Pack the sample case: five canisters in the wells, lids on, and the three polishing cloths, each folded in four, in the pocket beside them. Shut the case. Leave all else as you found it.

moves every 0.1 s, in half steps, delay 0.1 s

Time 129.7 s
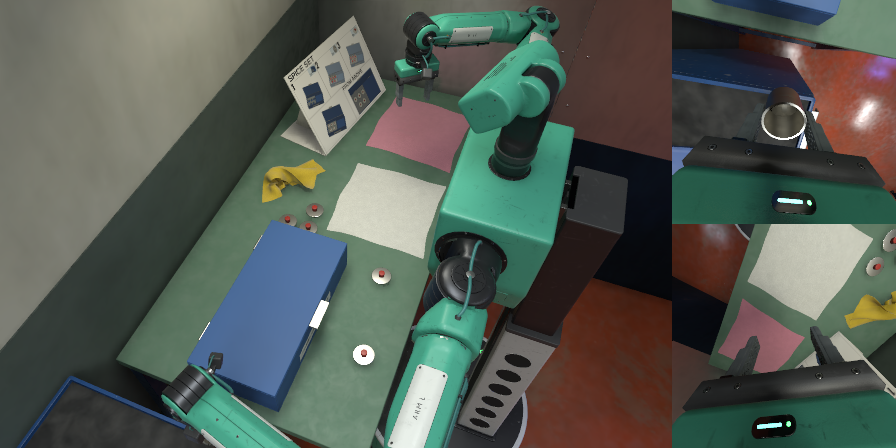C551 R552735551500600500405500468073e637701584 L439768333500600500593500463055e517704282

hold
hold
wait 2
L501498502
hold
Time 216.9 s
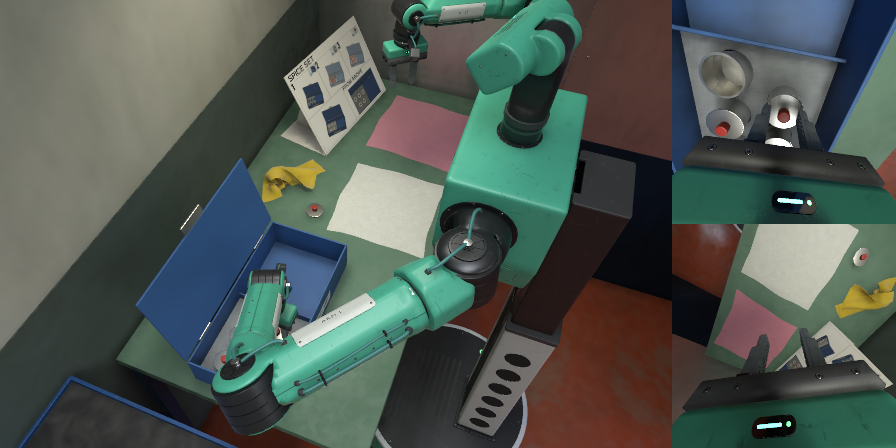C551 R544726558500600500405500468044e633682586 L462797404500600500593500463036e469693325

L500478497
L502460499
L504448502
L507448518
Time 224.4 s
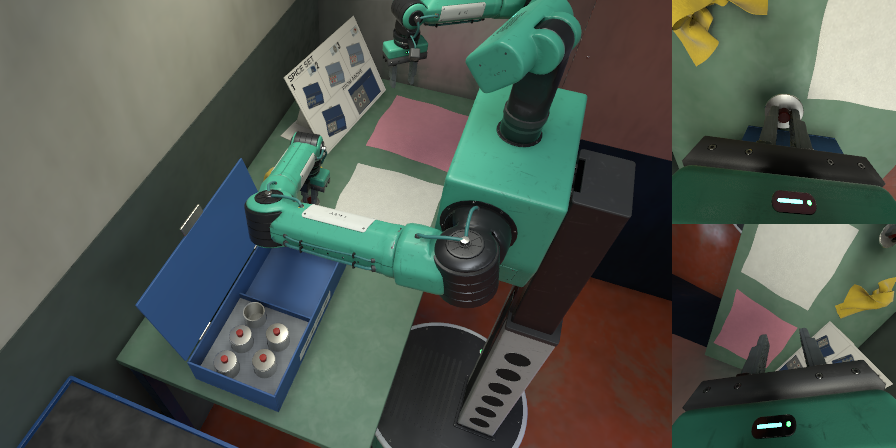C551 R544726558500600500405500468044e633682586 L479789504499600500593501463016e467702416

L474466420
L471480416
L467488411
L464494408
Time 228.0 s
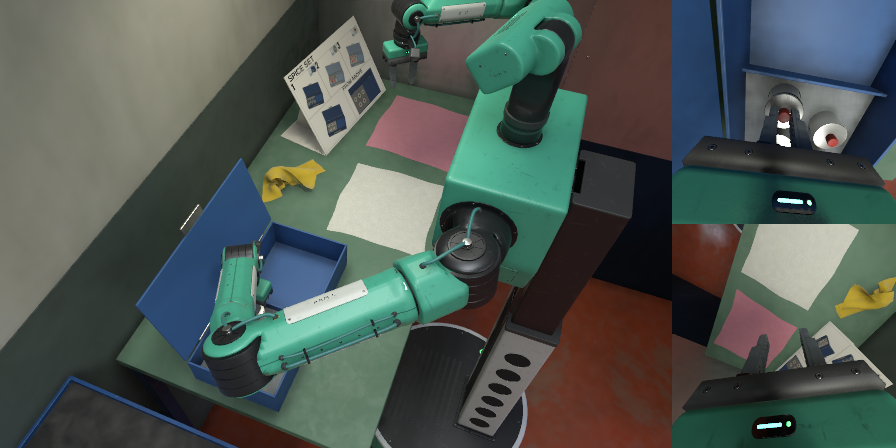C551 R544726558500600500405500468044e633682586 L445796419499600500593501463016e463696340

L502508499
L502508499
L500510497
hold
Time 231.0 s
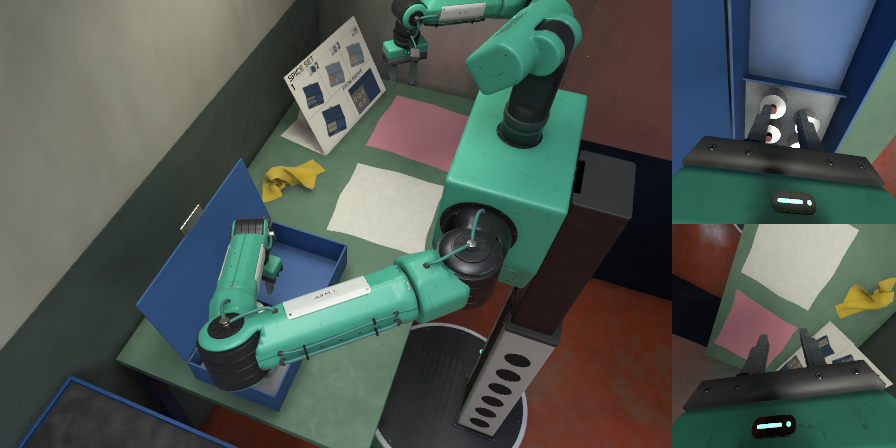C551 R544726558500600500405500468044e633682586 L454778426499600501593501463036e462687341

L559456542e487482541
L556460537e489488540
L538466528
L527478517
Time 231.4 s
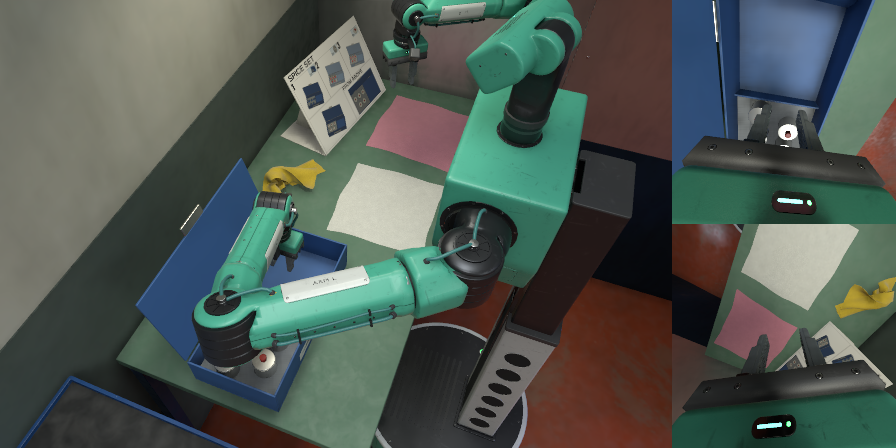C551 R544726558500600500405500468044e633682586 L467768436499600500593501463036e459683348

L512488506
hold
hold
L502500499
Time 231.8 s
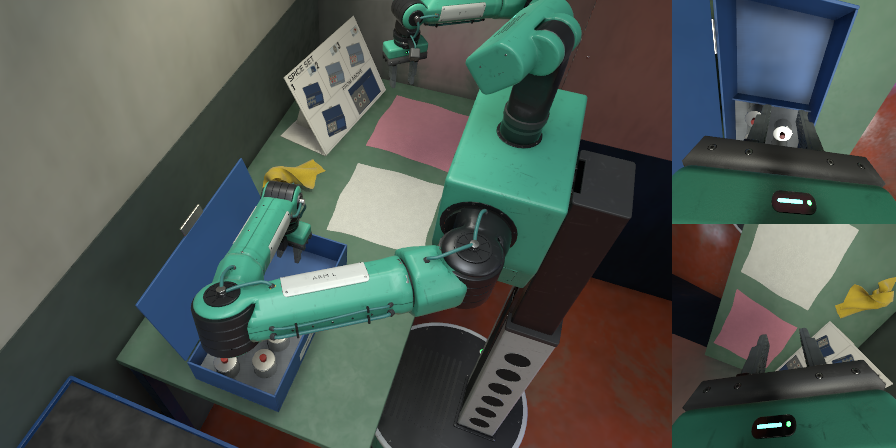C551 R544726558500600500405500468044e633682586 L470765439500600500593501463036e459683351

B500499499
B497493491
B491481477
R508500504500500500500 B484468461
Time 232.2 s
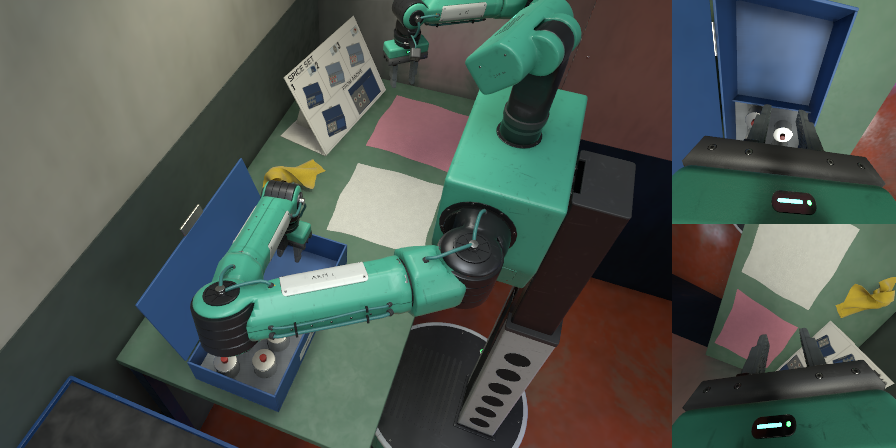C551 R545725558500600500405500469044e636682586 L470766440500600501593500462036e459683353

B478457448
B475451440
L508496503499500501500 B474449437
B474451439
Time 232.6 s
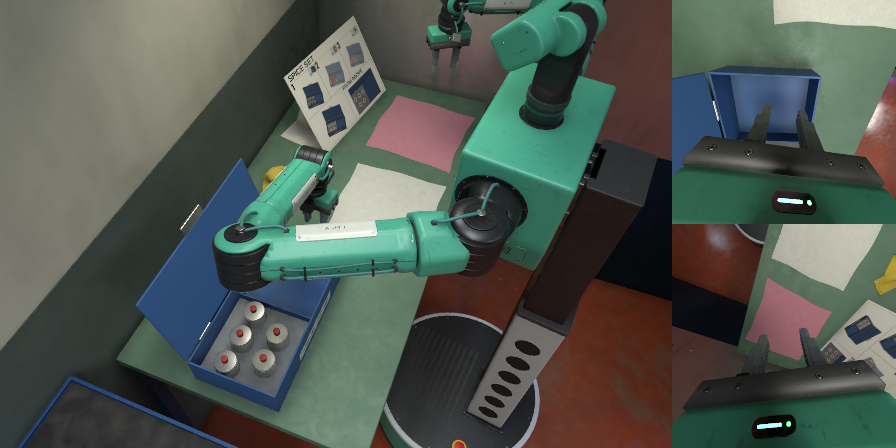C551 R581726578500600500401500484044e674682590 L490765471500600500586500449036e464683386

B478457446
L493500490 B483466457
B489478472
hold
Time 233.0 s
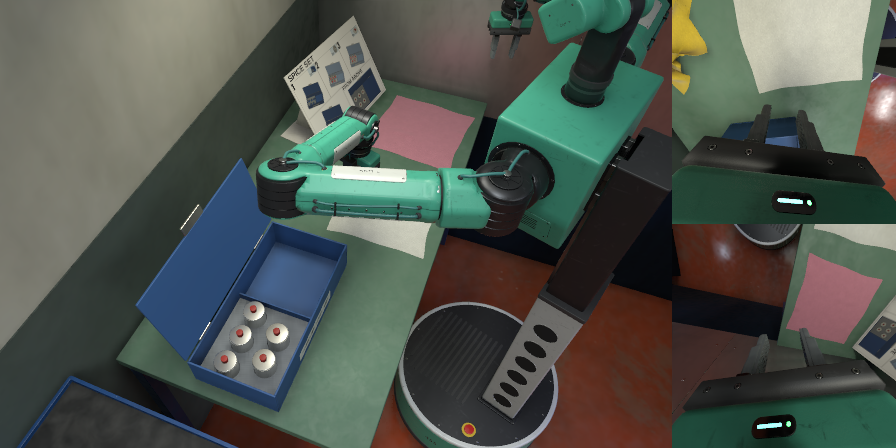C551 R623726591500600500400500500044e715682590 L515765501499600500577501436036e476683421

hold
hold
hold
hold
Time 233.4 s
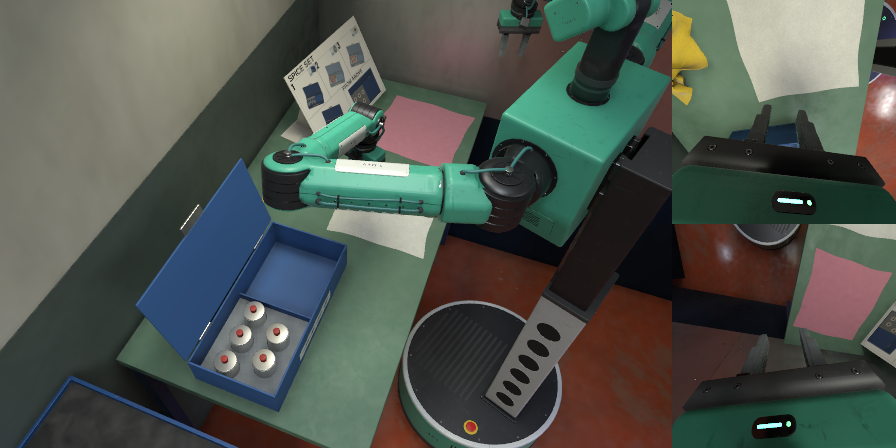C551 R626725591500600500400500501044e719682589 L517766504500600500576500435036e478683425

hold
hold
hold
hold
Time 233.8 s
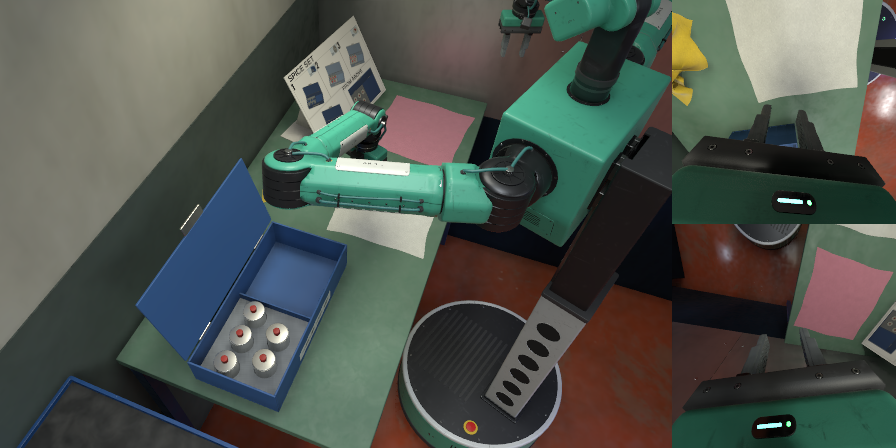C551 R628726592500600500400500502044e720682589 L518765504499600500575500434036e478683425

hold
R502500497
R504510498e496512502 L504508498e501512503
R502526497e496528502 L501526498e501530503
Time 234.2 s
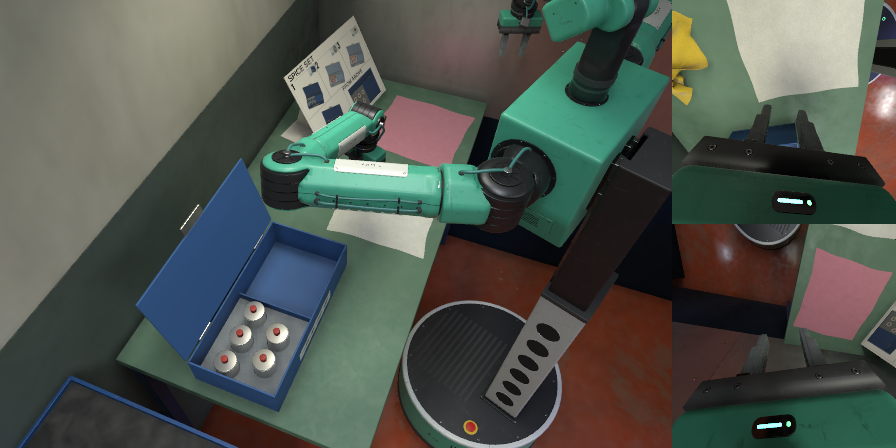C551 R627726592500600500400500502044e720682589 L517766504500600500576500435036e478683425

R499540497e496540502 L499542497e501542503
R499546497e496542502 L499548497e501546503
R499546497e496542502 L499548497e501548503
R500540496e496542502 L502542497e501544503
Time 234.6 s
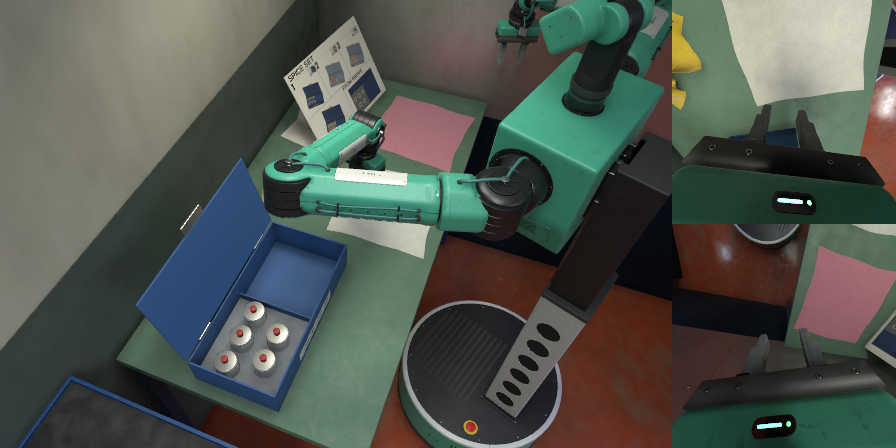C551 R627733592500600500400500502044e720690589 L518773504500600500576500434036e478691425

R500526496e495540504 L502528497e500534500
Re495524504 Le500518500
hold
hold
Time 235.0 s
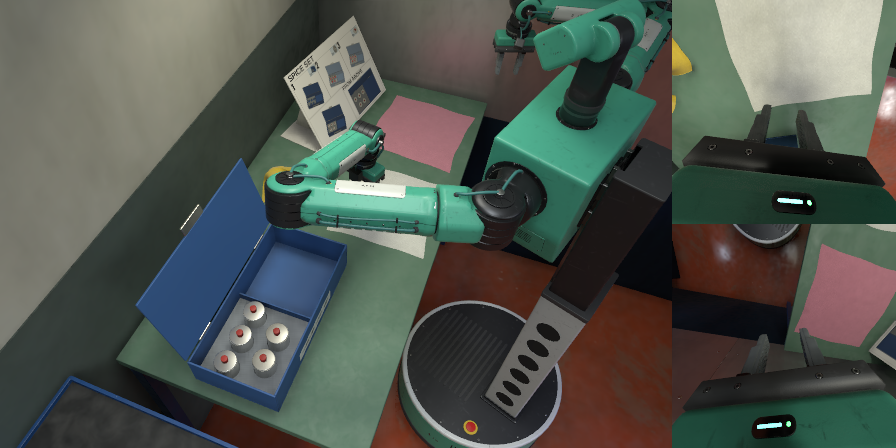C551 R627741592500600500400500501044e720697589 L518781504500600500576500434036e478698425

hold
hold
R501500498 E503500
E521505
E549512
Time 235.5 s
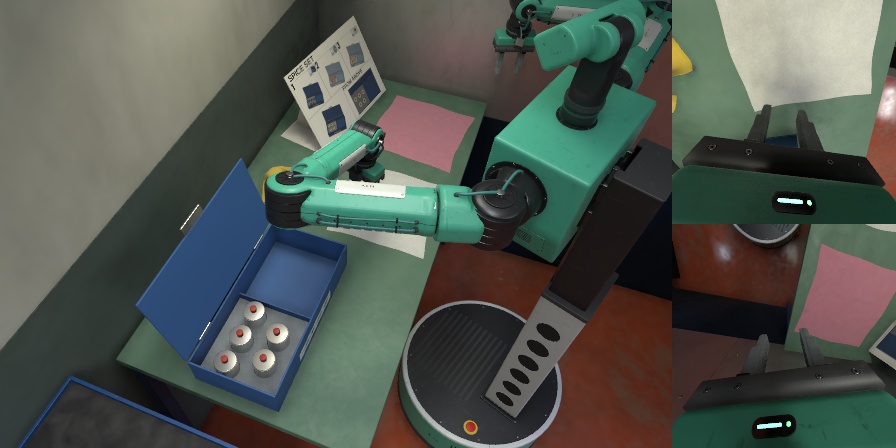C551 R627741592500600500400500502044e720697589 L518780504500600500576500434036e478698425

E574519
E582521
E568517
hold
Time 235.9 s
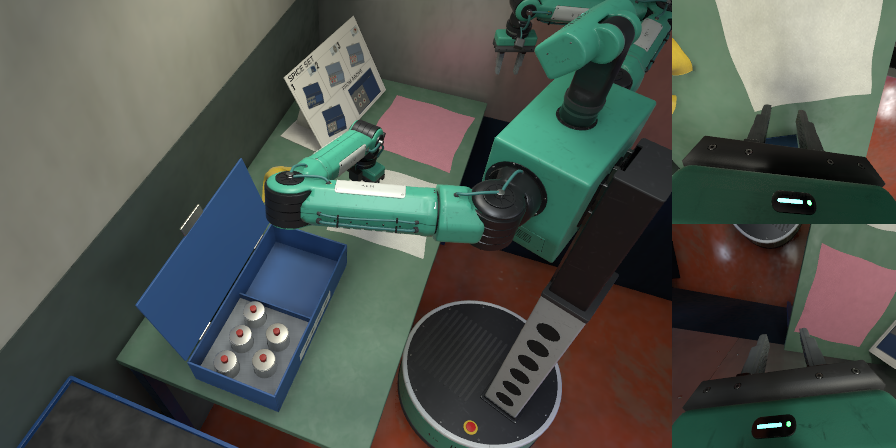C551 R627741592500600500400500502044e720697589 L518780504500600500576500434036e478698425

hold
hold
hold
hold
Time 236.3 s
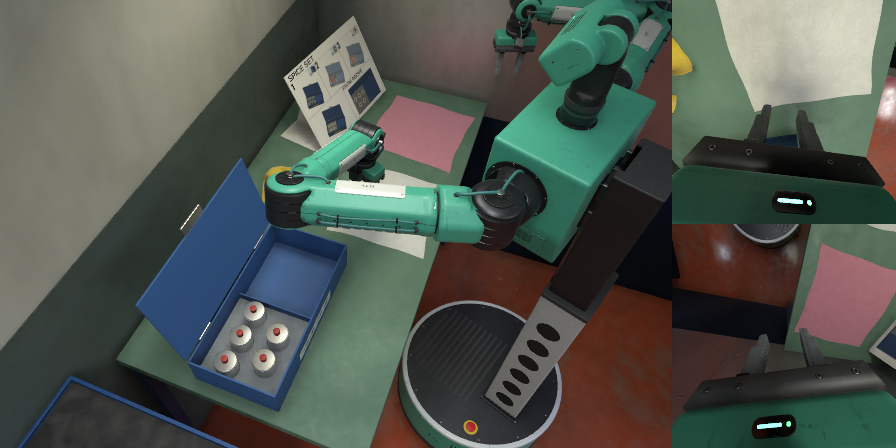C551 R627741592500600500400500502044e720697589 L518780504500600500576500434036e478698425

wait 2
R496504491500502500500 L504500495500500500504
R488510484 L507502493500498500500
R480520475500506500500 L510504490
R471530466500508500500 L516506488500496500500
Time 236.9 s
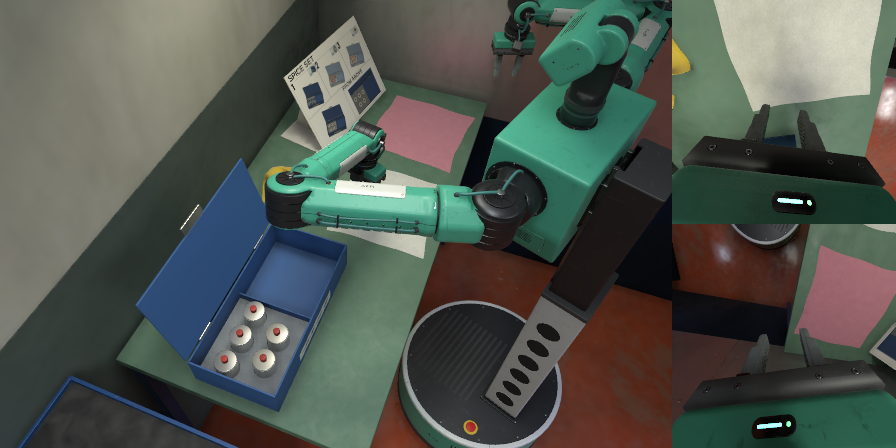C551 R625743590500600500400500503044e719697590 L519781504500600500576500435040e478698425

R462540456500510500500 L523510484500494500500
R457544450500512500500 L526512481500494500500
R455548446500514500500 L531514478500492500500
R453548448501512502500 L537516476502492499500
